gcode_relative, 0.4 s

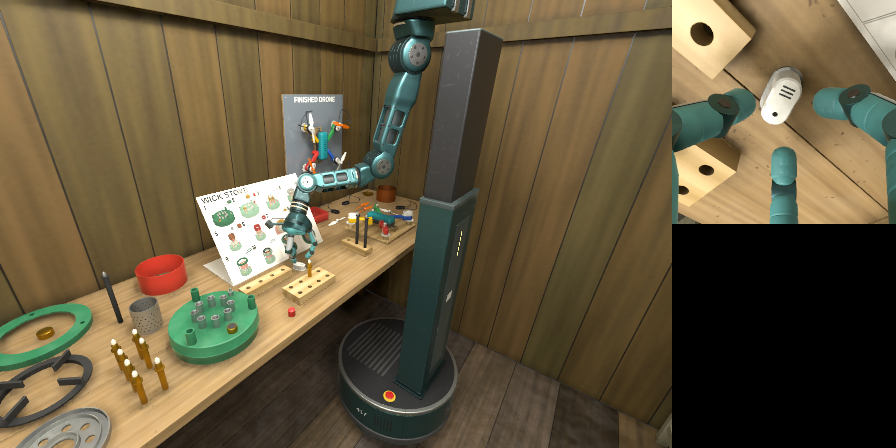R 245 349 834, 0 -1 -100, 29 -96 1, 43, tips 0 -30 153, 26 15 153, -26 15 153. Base. Camera -443 964 1352, 59 -70 -40, -76 -65 1

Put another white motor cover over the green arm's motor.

G91 G1 X0.0 Y-2.3 Z-14.6 A0.2 B0.1 C2.5 S43.6
